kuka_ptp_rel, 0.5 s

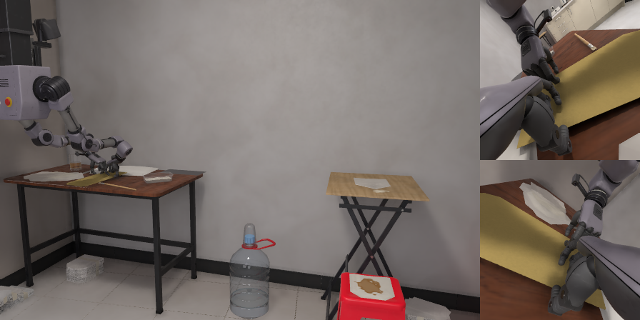R joints 29 -10 60 32 -81 -80, 543 -54 765, 1 8 -100, 15 99 8, 24, tips 15 18 110, 23 70 110, 5 43 74, -11 40 66, -27 38 60. L joints 31 -9 57 34 -81 -82, 552 68 765, 1 -8 -100, -13 99 -8, 24, tips 15 -18 110, 23 -71 109, 5 -43 74, -11 -40 66, -27 -38 60. Torso joints 482. Base. Camera -1282 -1859 1279, 88 44 -17, 44 -90 0

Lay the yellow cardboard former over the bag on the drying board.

R: GRIP(8.5)
L: GRIP(8.8)
L: SET_thumb({thumb_x 0.5, thumb_y 1.4, thumb_z 0.2})
SET_base({forward 43.1, left 2.4, turn_left 0.00})
